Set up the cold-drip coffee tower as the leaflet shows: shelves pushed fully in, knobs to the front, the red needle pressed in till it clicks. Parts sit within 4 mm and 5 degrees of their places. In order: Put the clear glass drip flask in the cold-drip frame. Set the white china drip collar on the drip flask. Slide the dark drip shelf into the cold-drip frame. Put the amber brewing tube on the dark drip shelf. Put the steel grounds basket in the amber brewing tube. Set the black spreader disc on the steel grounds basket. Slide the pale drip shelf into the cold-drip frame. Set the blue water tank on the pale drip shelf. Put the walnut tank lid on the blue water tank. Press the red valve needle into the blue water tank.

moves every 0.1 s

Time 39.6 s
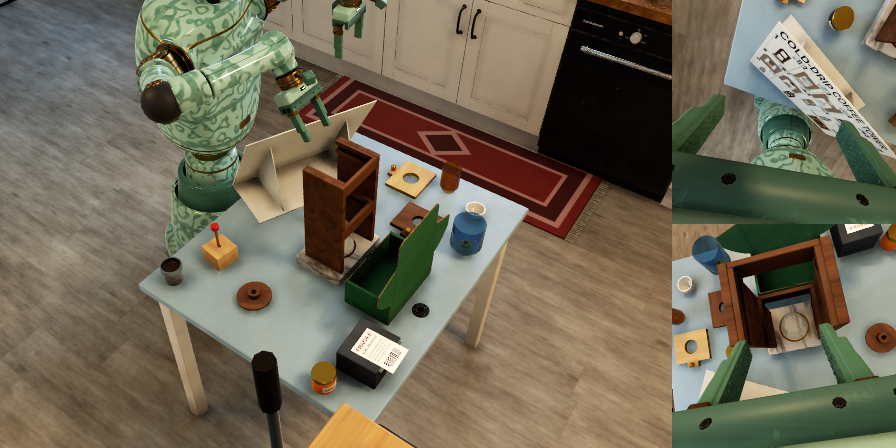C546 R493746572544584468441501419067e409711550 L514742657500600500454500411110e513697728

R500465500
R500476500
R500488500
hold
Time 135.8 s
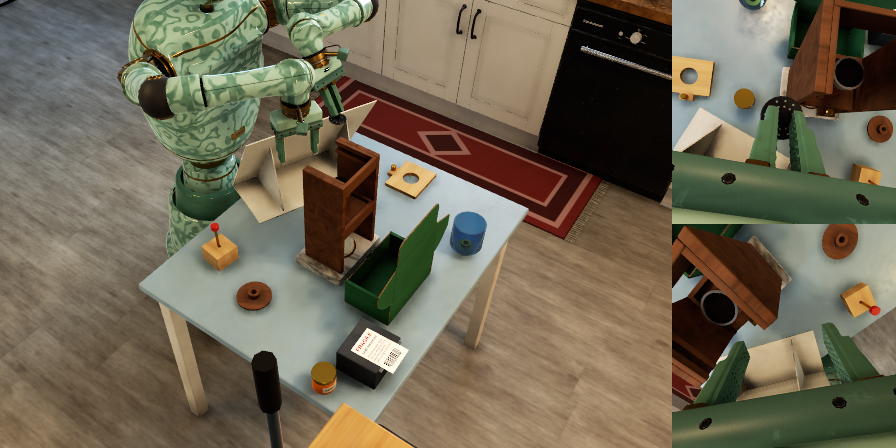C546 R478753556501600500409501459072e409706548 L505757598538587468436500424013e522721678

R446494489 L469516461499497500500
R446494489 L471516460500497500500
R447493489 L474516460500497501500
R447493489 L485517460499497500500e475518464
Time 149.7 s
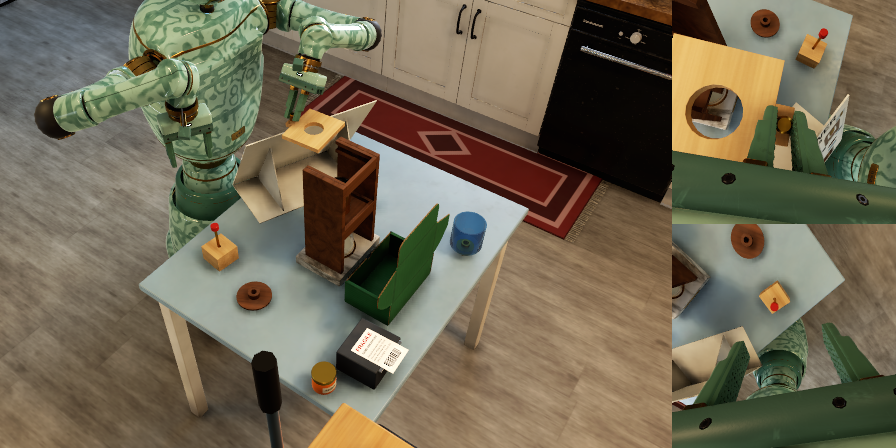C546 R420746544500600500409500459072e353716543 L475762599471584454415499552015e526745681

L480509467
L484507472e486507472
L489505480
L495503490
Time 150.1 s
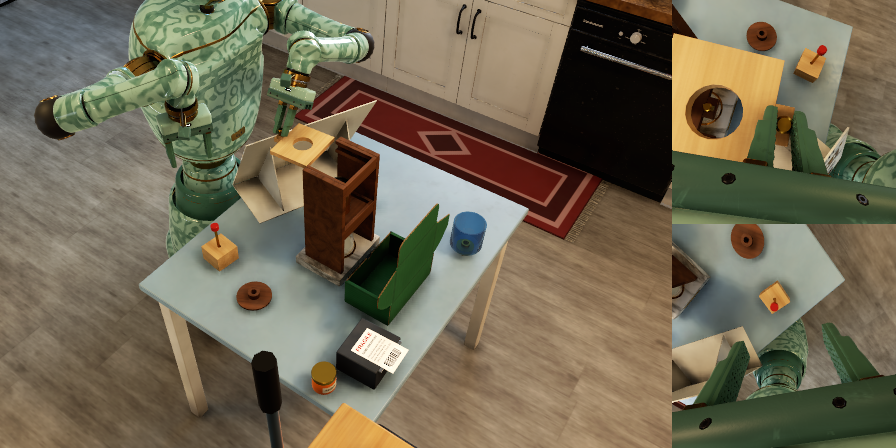C546 R420747544500600500409500459072e353717543 L469765589471584454415499552015e521747670

hold
L499499500
hold
hold
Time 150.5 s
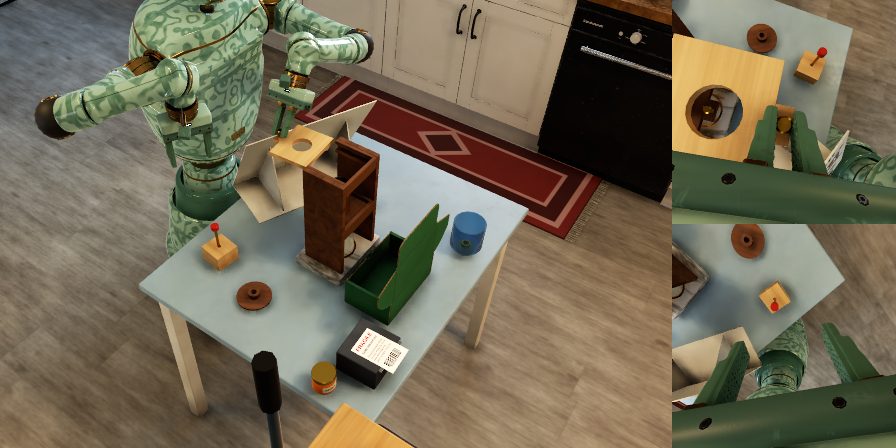C546 R420746544500600500409500459072e353717543 L468765588471584454414499552015e520748669

L499501499
L499502497
L499502496
L500501497
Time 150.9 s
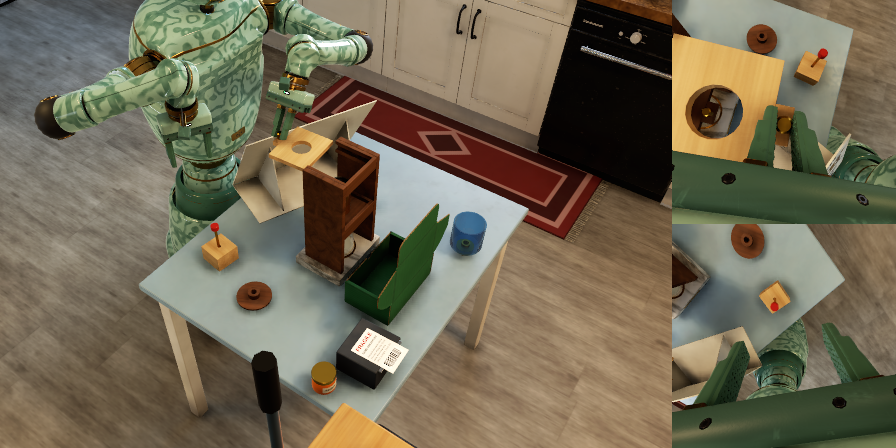C546 R420746544500600501409500459072e353717543 L468766587471584454415499552015e519748668

L502500497499500499500
L503500497
L503499497
L502499497
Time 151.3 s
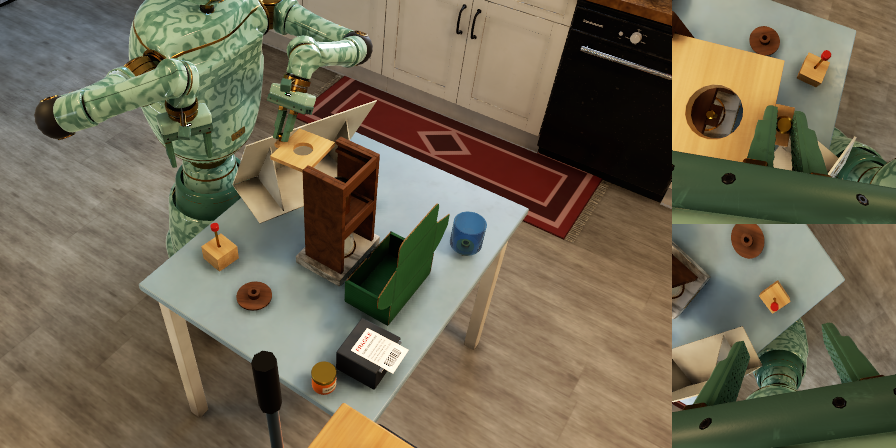C546 R420746544500600501409500459072e353717543 L469766586472584453414500552015e519748668

L502499497
L503499498
L503499498
L503499498
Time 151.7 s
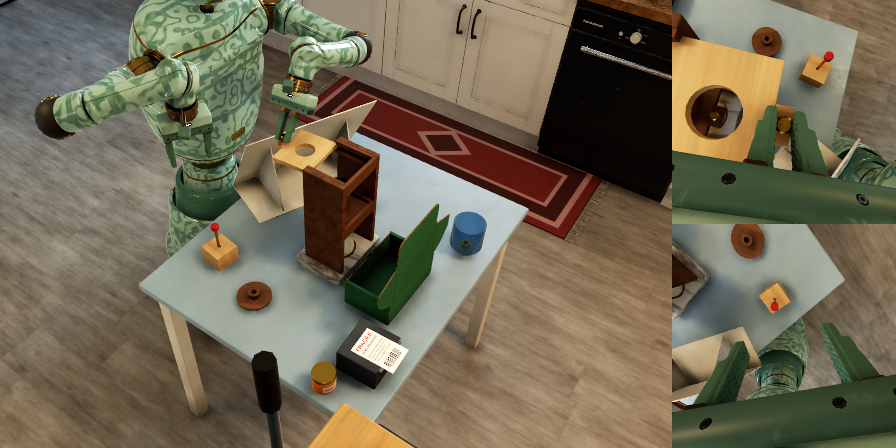C546 R420746544500600500409500459072e353717543 L470766584472584453414500552015e519748667

L502499499
hold
hold
L503500501499503500500
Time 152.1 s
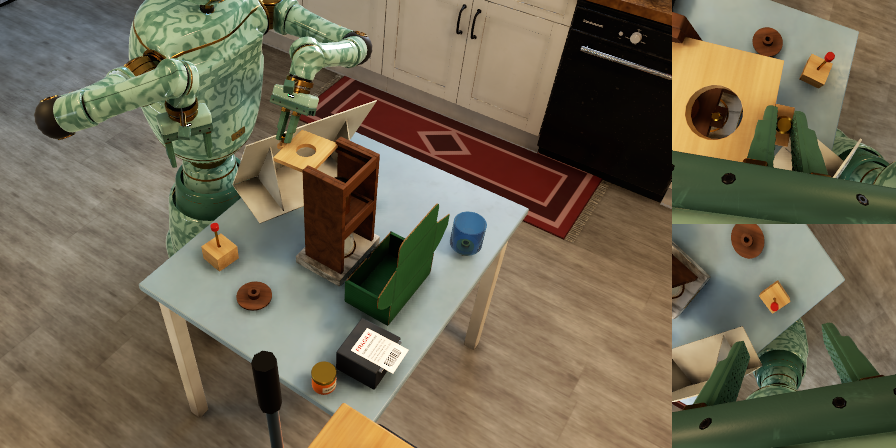C546 R420746544500600501409500459072e353717543 L471766584472584453415500552015e519748667

L507500502499505500500
L511500500500505500500
L513500497500504500500
L514499493
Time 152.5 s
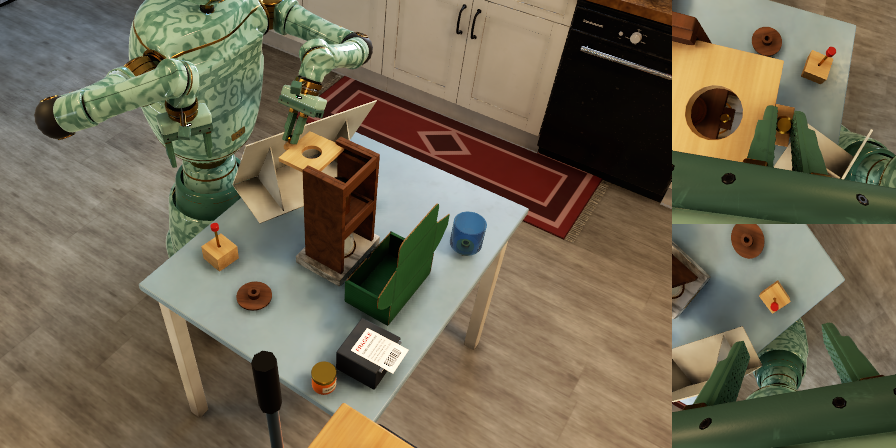C546 R420746544500600500409500459072e353717543 L476767583468583455419500558015e519750668

L515499491
L516500489
L516500489
L516500489
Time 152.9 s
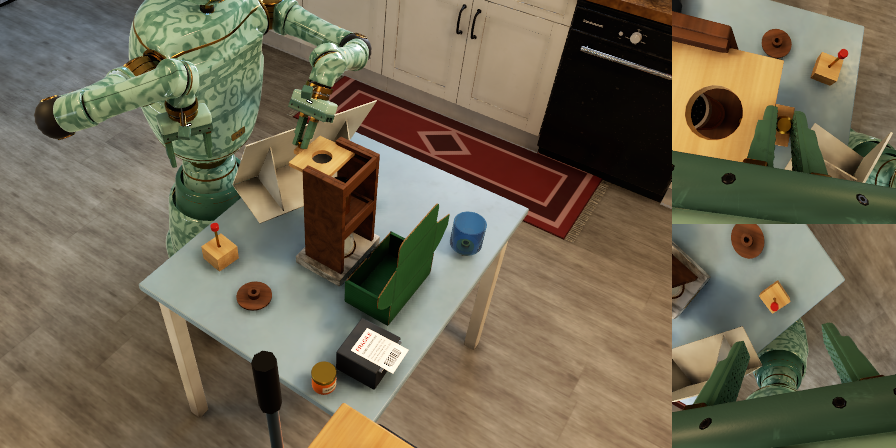C546 R420746544500600500409500459072e353717543 L482767579468584455419500558015e518750667

L516500489
L516500489
L514500490
L511500492
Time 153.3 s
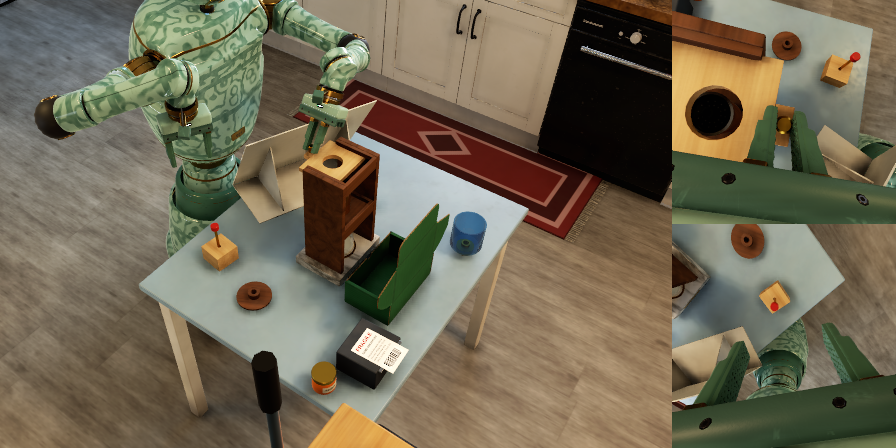C546 R420746544500600500409500459072e353717543 L489767574468584455419500558015e517749664

L509500494
L507500495
L507500495
L507500495
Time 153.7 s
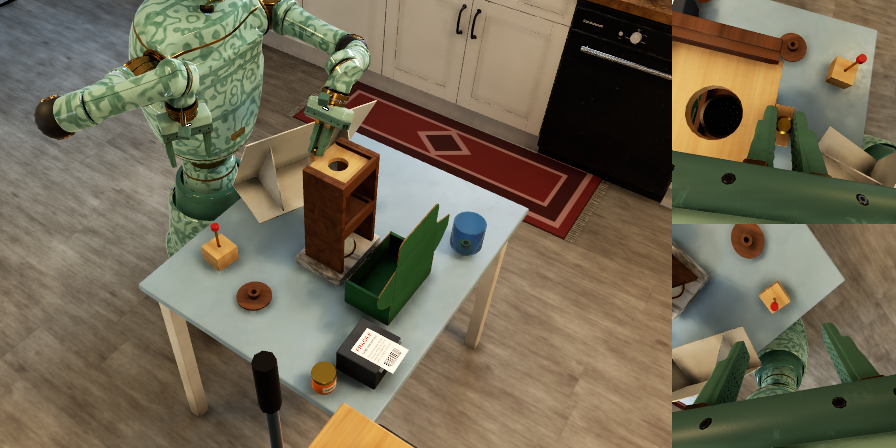C546 R420746544500600500409500459072e353717543 L492767572468584455419500558015e516748663

L506500496
L504500498
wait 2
L500500500500500500500
hold
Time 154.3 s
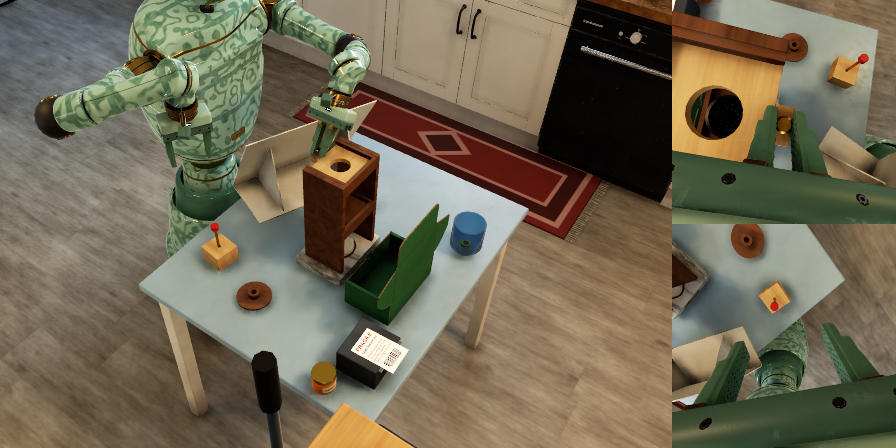C546 R420746544500600500409500459072e353717543 L493767571468584455419500559015e515748662

hold
hold
L500500500500500500514
hold
hold
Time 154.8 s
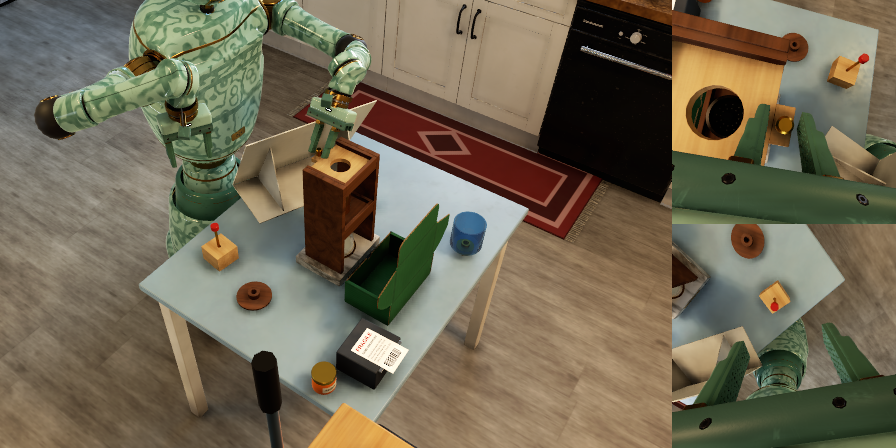C546 R420746544500600501409500459072e353717543 L493767571468584456419500559029e515748662

hold
hold
L500491500500499500500
L501482500
L500474502500498500500
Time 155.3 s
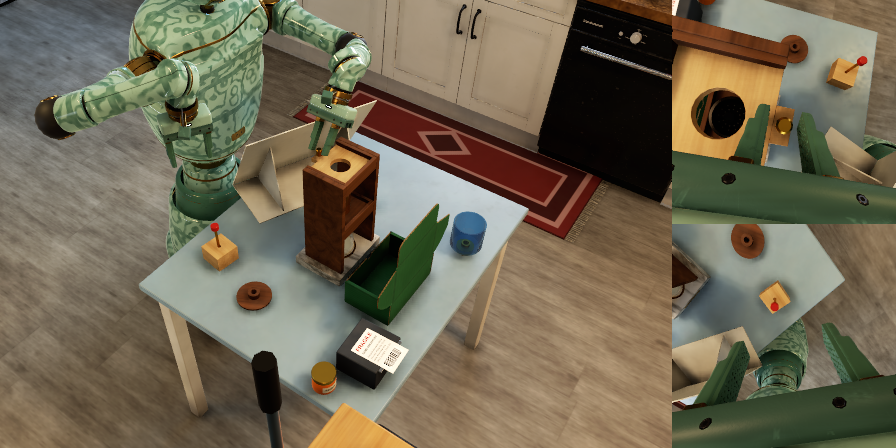C546 R420746544500600501409500459072e353717543 L494763571468584455418500558029e515745662

L500471507501497499500
L502479520504492497500
L503492533508487496500
L504503541509484495500
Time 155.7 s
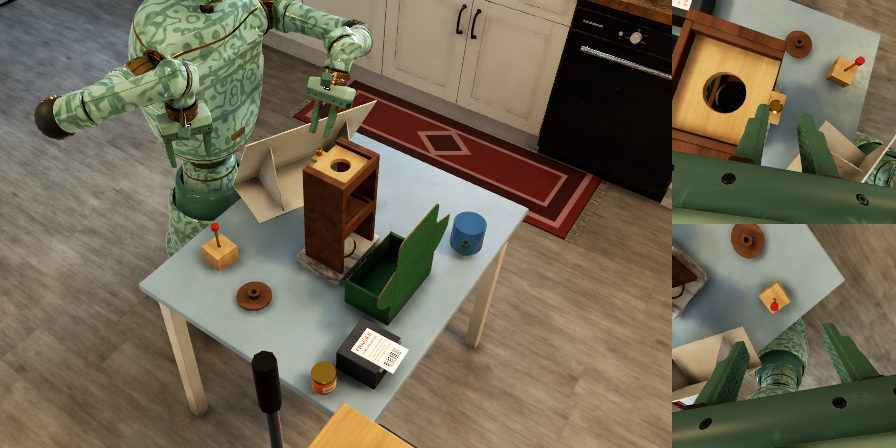C546 R420747544500600501409500459072e352717543 L494755579476587457412500548029e519738667

L504508542510483496500
L504511543511483497500
L503511543511484497500
L503511543511484497500
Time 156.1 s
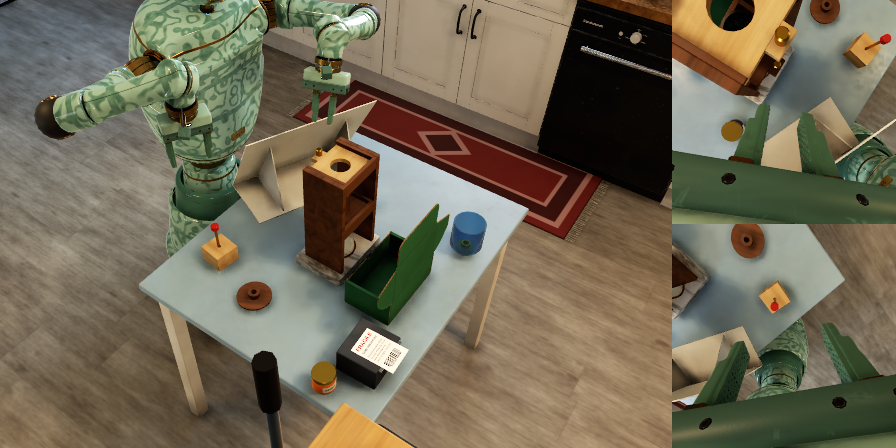C546 R420746544500600501409500459072e352717543 L496759596491593465403500525029e525731679

L502510543511483498500
L502510543512483499500
L502510544512483500500
L502511544511483501500
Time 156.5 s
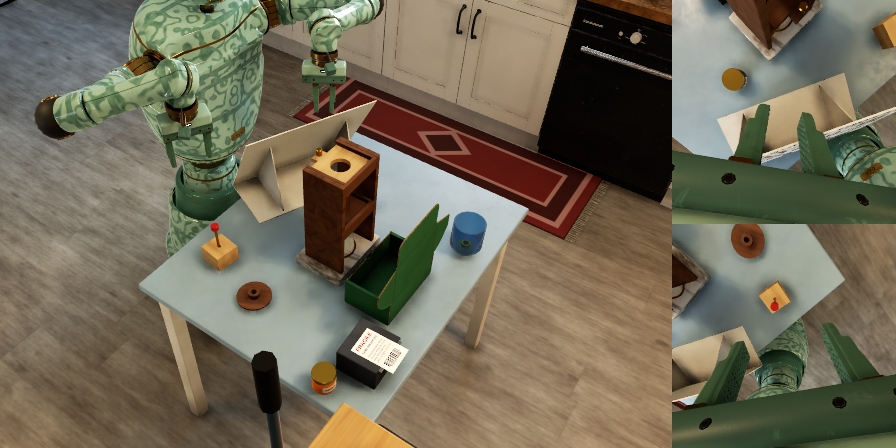C546 R420746544500600501409500459072e353717543 L497763614500598478400501501029e527724689

L502510544511484501500
L502510543512484502500e502491523
L501509542511484502500
L500508535509486502500
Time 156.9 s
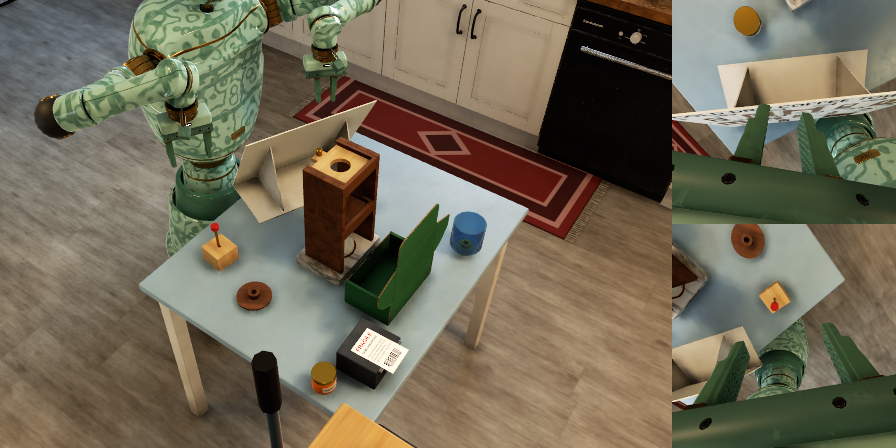C546 R420746544500600501409500459072e352716543 L498767632502600493403500477029e528719700

L500506526507490502500
L500503514505494501500
L500501505
hold
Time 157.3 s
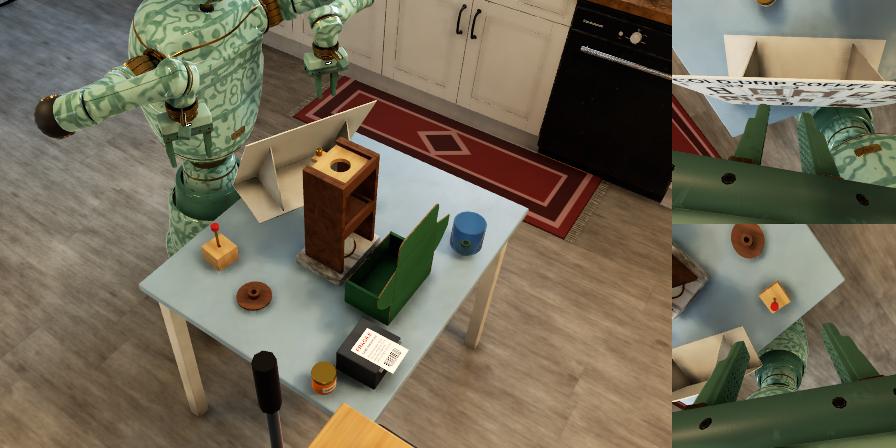C546 R420746544500600501409500459072e352716543 L498769639501600500405501468029e528717704

hold
B500500499
B499495490
B497488474
